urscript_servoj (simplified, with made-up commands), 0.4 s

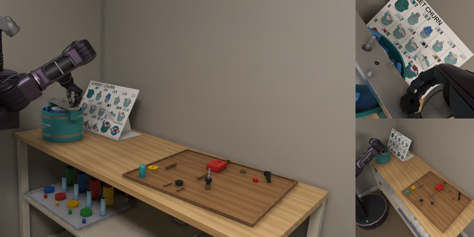R joints 122 4 -109 110 76 -63 94, 431 132 204, 0 0 -100, 95 32 0, 22, tips 2 21 104, 21 57 105, 5 55 104, -8 36 47, -18 35 43. Torso joints 626. Base. Camera -294 -1445 547, 65 72 -22, 75 -66 7
servoj([2.1371, 0.0670, -1.8955, 1.9179, 1.3326, -1.0997, 1.6452])
rq_move(185)
set_thumb([0.002, 0.021, 0.104])
set_index([0.021, 0.057, 0.105])
set_middle([0.005, 0.055, 0.104])
set_ring([-0.008, 0.036, 0.047])
set_little([-0.018, 0.035, 0.043])
set_torso([0.626])
set_base([0.000, 0.000, 0.0000])

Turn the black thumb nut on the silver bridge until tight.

servoj([2.1361, 0.0670, -1.8937, 1.9183, 1.3350, -1.0967, 1.6423])
rq_move(125)
set_thumb([0.012, 0.013, 0.104])
set_index([0.020, 0.065, 0.105])
set_middle([0.005, 0.065, 0.105])
set_ring([-0.008, 0.034, 0.051])
set_little([-0.018, 0.033, 0.049])
